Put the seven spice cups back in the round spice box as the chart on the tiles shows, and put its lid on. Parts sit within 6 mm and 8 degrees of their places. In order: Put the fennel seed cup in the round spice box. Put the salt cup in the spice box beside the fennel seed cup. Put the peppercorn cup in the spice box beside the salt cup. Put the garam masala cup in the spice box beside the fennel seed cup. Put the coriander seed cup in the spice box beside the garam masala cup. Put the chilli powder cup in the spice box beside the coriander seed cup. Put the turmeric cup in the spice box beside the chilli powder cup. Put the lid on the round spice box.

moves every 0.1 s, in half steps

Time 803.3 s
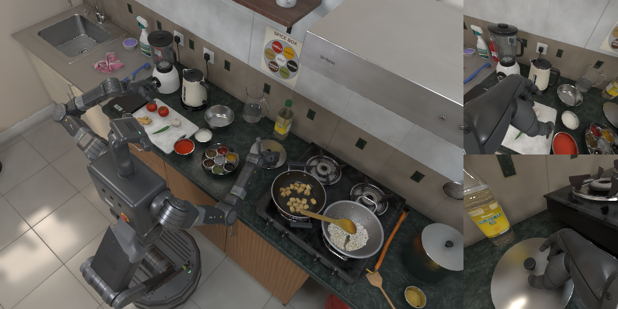C553 R572860525500571571600500500035t515512625i515580626m506543574r490541566l479539560e510843422 L421787553571571493491500400041t515492624i515415626m506456574r490460566l478461560e318797524

R502528526t500503500i500497500
R500522524t500503500
R500520520t500499500i500499500
R501516514t500504499i500495499m500500499r500500499l500500499
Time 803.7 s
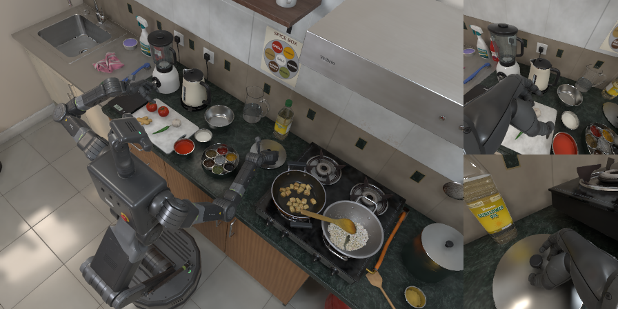C553 R572865530500571571600500500032t515513625i515577626m506543574r490541566l479539560e509842427 L421787553571571493491500400041t515492624i515415626m506456574r490460566l478461560e318797524

R499508508t500502500i500499500m500501500r500499500l501500500
Rt500502500i500501500m500501500
Rm500500501
Ri500501500
hold
Rt500505500i500495500
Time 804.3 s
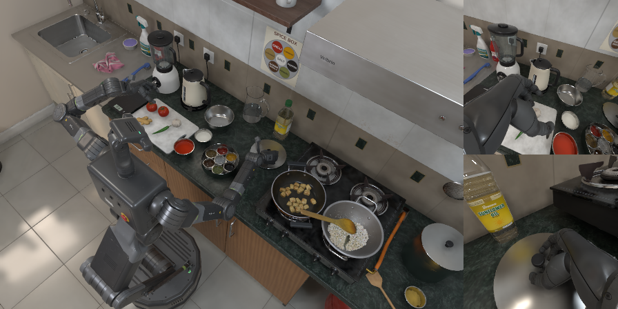C553 R572866531500571571600500500029t515516624i515577625m506544575r490540566l479539560e508842428 L421787553571571493491500400041t515492624i515415626m506456574r490460566l478461560e318797524

hold
Rt500505500i500495500
Rt500504500i500495500
Rt500504500i500495500
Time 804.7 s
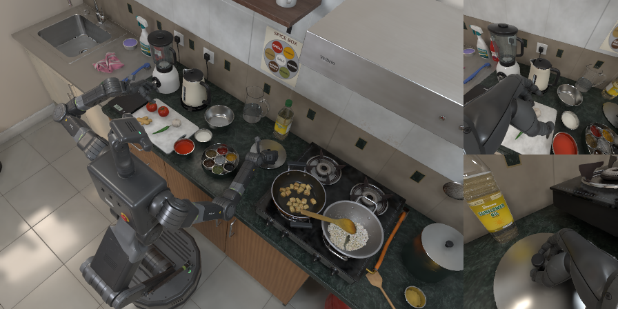C553 R572866531500571571600500500019t515522625i515570626m506544575r490540566l479539560e508842428 L421787553571571493491500400041t515492624i515415626m506456574r490460566l478461560e318797524

Rt500504500i500495500
Rt500504500i500495500
Rt500505500i500495500
Rt500505500i500494500
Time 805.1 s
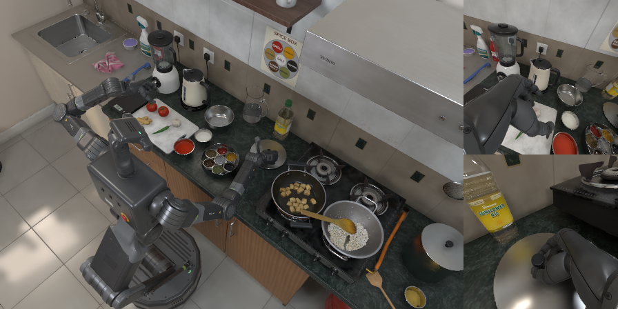C553 R572866531500571571600500500011t515528625i515564626m506544575r490540566l479539560e508842428 L421787553571571493491500400041t515492624i515415626m506456574r490460566l478461560e318797524

Rt500505500i501494500
Rt500505500i501494500
Rt500503499i500496499m500500499
Rt501508497i501492497m500500497r500501498l500500498
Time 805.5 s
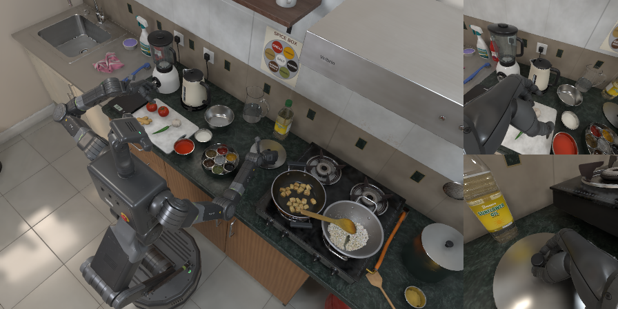C553 R572866531500571570600500500008t515529625i515561626m506544574r490540566l479539559e508842428 L421787553571571493491500400041t515492624i515415626m506456574r490460566l478461560e318797524

Rt502513496i502488495r500500497l500500497
R500486498m500500497r500500497
R500468498500498500500t501509498i501492498m500500497r500500497l501500497
R491444487502494500500t500504499i500496499m500500497r500500497
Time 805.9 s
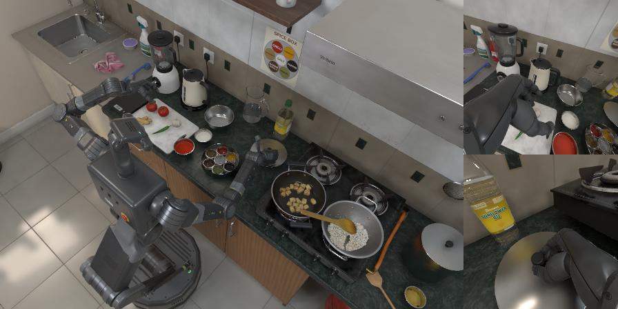C553 R572862531500571571600500501003t516533624i516559625m506544570r490540562l479539556e509841429 L421787553571571493491500400041t515492624i515415626m506456574r490460566l478461560e318797524

R470426471502488500500m500500497r500500497l500500498
R448424454500484500500t501505499i501494498m500500497r500500497l500501498e515516445
R432432442500478500500t501506498i501492497m500500497e516520433
R421448435500476502500t501508498i501491497m500500497r500501498l500501498e510522427
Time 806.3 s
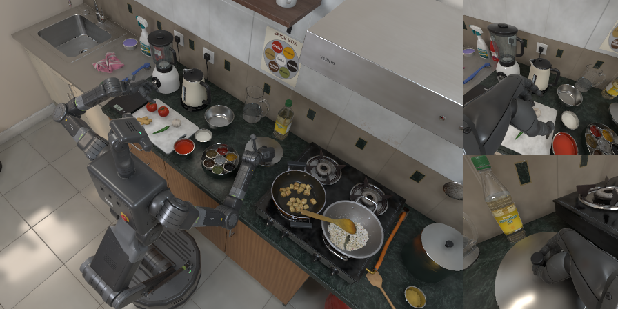C553 R561849522491571570599500513003t515533624i516558625m507544566r491540559l479540553e511844419 L421787553571571493491500400041t515492624i515415626m506456574r490460566l478461560e318797524

R415458431500472502500t501510497i501490497m500500497r499501498e506524422
R414466429500472500500t502511497i502489497m500500497e503520420
R412478429500472500500t501512497i502488496m500501498r500501498l500501499e501518418
R408486428500474502500t501512497i502488496
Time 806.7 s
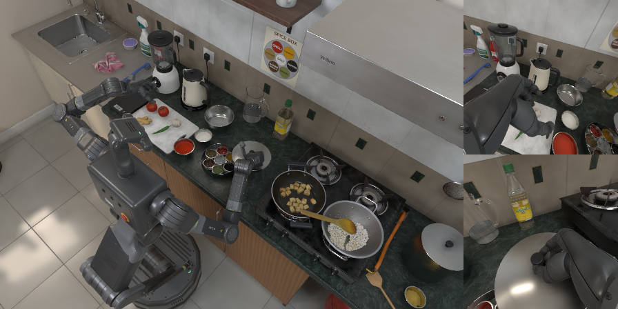C553 R543843508479571568595499530001t516534623i516557625m507545563r490541557l479541552e512848403 L421787553571571493491500400041t515492624i515415626m506456574r490460566l478461560e318797524

R410498428500476502500r500501499l500501499
R421506435500478502500i502488496r499502499
R440516451500484500500
R464516469
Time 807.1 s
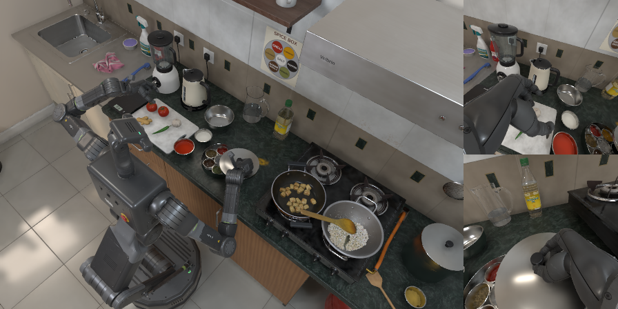C553 R527845497471571564591500542002t515534624i516557625m507545563r490543556l478542551e509851389 L420787552571571493491500400041t515492624i515415626m506456574r490460566l478461560e318797524

R483512485
R498502496500498502500
hold
hold
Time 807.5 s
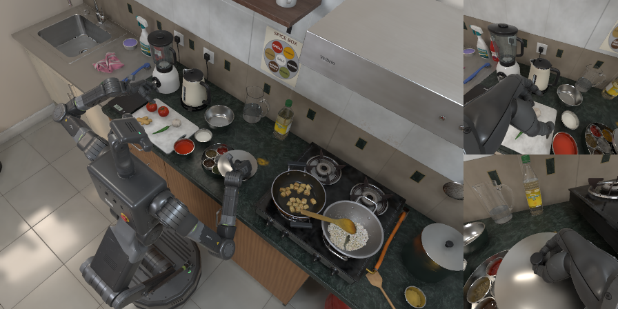C553 R526846496470571564590500543002t516534624i516558625m507545563r490543556l478542551e508852386 L421787552571571494491500400041t515492624i515415626m506456574r490460566l478461560e318797524

hold
hold
R502500500
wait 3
R485500511
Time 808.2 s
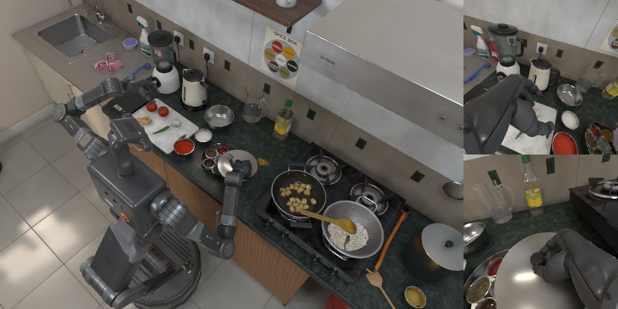C553 R527846496470571564590500543002t516534624i516558625m507545563r490543556l478542551e508852387 L421787552571571494491500400041t515492624i515415626m506456574r490460566l478461560e318797524

R468502525502500500500
R451504538504500500500
R444506544504500502500
R440508545504500502500
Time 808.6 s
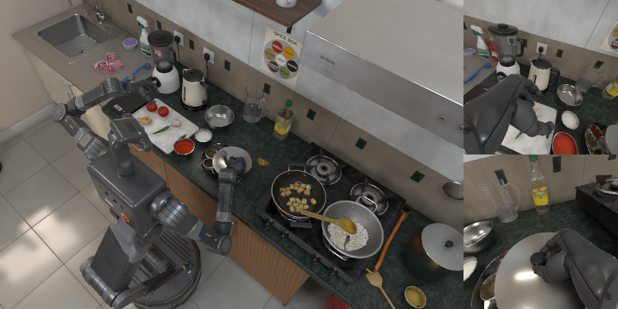C553 R518847503469569565590500543002t516534624i516558625m507545563r490543556l478542551e503855393 L421787552571571494491500400041t515492624i515415626m506456574r490460566l478461560e318797524

R442512545504500502500
R444518542506500502500e463518531
R451524538508500503500e462516521
R468528525506500502500e467514505
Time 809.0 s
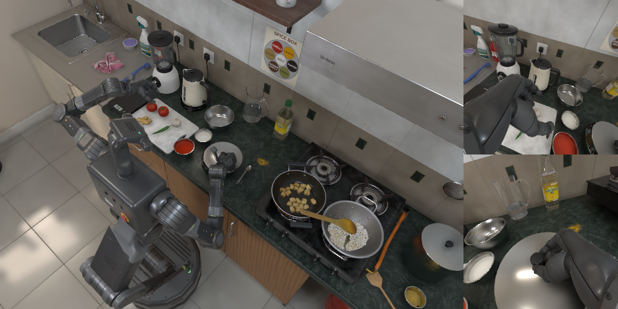C553 R507850512468566568590500543002t516534624i516558625m507545563r490543556l478542551e496859400 L420787553571571494491500400041t515492624i515415626m506456574r490460566l478461560e318797524

R483530513506500502500e474512496
R496524502e487508491
R500520498e493504491
R502514498
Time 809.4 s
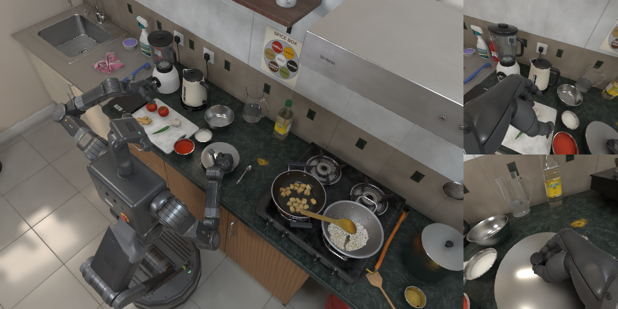C553 R504856514468564569590500543002t516534624i516558625m507545563r490543556l478542551e492861399 L420787552571571493491500400041t515492624i515415626m506456574r490460566l478461560e318796524

R502514498
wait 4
R500502500t500506499i501493498
Rt499500500i500499500
Rt500499500i500501500
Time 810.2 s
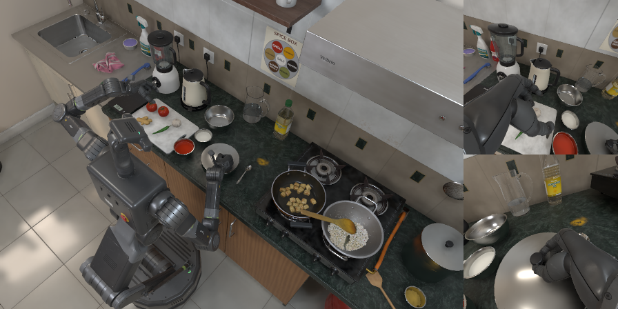C553 R504857514468564569590499543003t516533624i516559626m507545563r490543556l478542551e491861398 L420787552571571494491500400041t515492624i515415626m506456574r490460566l478461560e318797524

Rt500498500i500501500
Rt500498500i500502500
Rt500497500i500503500
Rt499491500i499511499m500498503r500499504l500499503
Rt499483500i499518499m500499504l500498504
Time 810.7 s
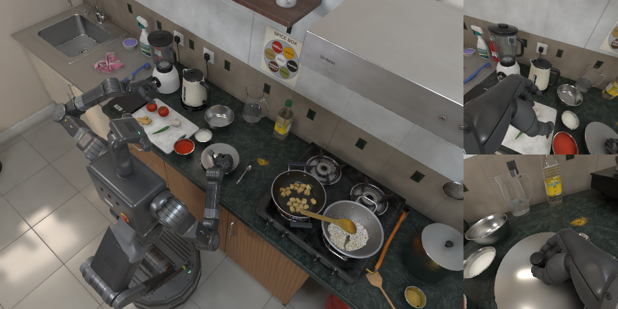C553 R504857514468565569590499543014t516527624i515567625m507544565r490542558l478541552e491861398 L420787552571571494491500400041t515492624i515415626m506456574r490460566l478461560e318797524

Rt499482499i500514499m500499507r501497504l500498508
Rt499485499i500506500m500500506r500499505
R504504500i500500501m500500506r500499505l500499505
Rt500503501r500501503l500500506
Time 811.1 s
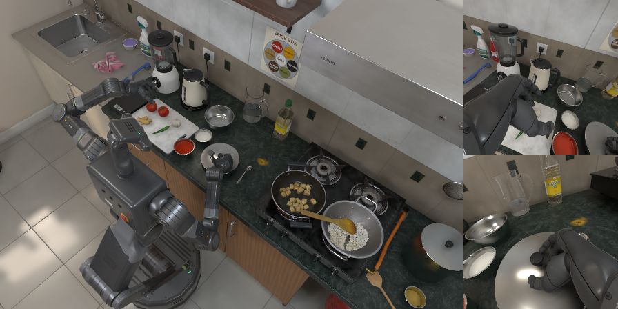C553 R504857514468565569590499543035t515510623i515577625m507543573r490540564l479538559e491861398 L420787552571571494491500400041t515492624i515415626m506456574r490460566l478461560e318797524

Rt500507501i500499500r500500502l500501506
Rt500507501
Rt500504500l500501503
hold
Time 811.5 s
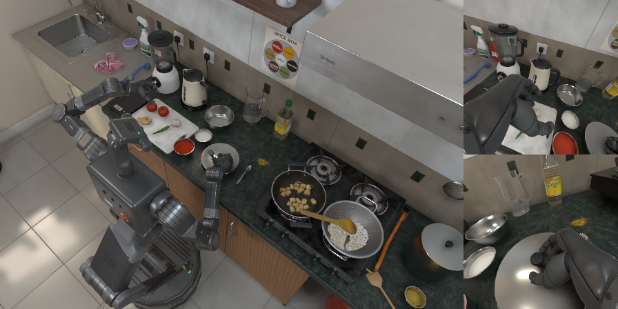C553 R504857514468565569590499543027t515517624i515576625m507544574r490540566l479539563e491861398 L420787552571571494491500400041t515492624i515415626m506456574r490460566l478461560e318797524

R504496500m500500501
R504478498
R508456495l499500501
R517438487l500499498
